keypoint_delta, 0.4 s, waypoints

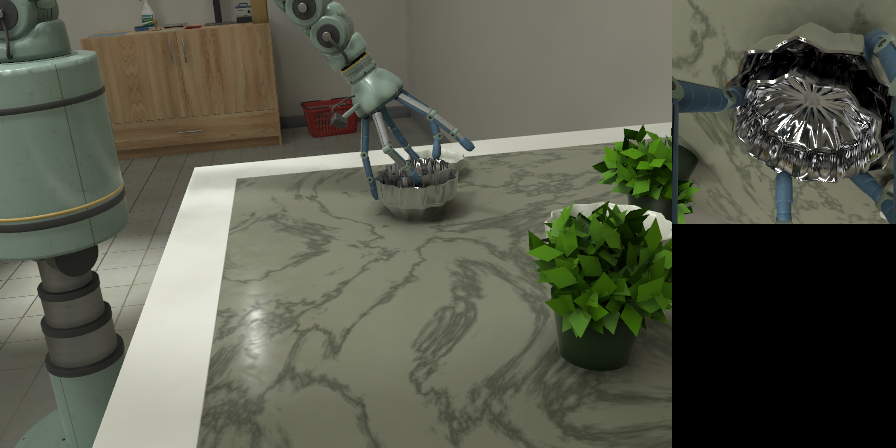R 139 355 1179, 53 84 -7, 38 -17 91, 86, tips 0 -58 191, 104 -34 188, 38 52 191, -15 20 188, -103 -33 190. Camera 446, -3 36 93, 100 7 0

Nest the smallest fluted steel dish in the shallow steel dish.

R500499500498501495502500505t500498500i500500501m501503499r498502500l500500500
